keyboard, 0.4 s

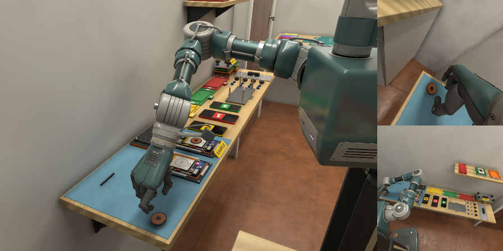R -74 472 481, -1 100 2, -47 1 -88, 27, tips 16 18 107, 16 76 107, 6 44 74, -10 40 66, -21 39 60. Base. Camera 1325, 0 48 88, 100 0 0

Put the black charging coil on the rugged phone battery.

> s7
